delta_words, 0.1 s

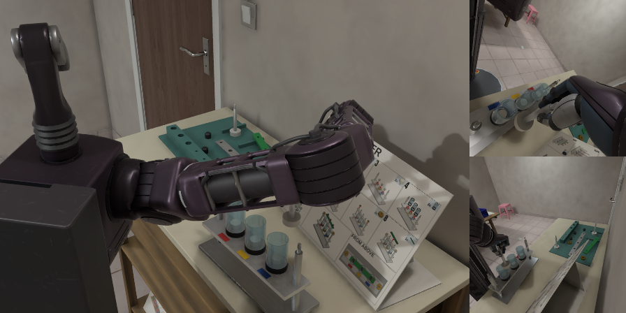R 114 596 845, 0 100 0, -87 -1 49, 5, tips 13 30 104, 20 48 106, 5 46 105, -8 34 50, -18 34 45. Base. Camera 862, 0 52 85, 100 1 0

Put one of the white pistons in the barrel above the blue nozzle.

R left 1 away 3 tipaway 0 close 5t501506498i499494498m500499499r500500500l500500500 B487489495
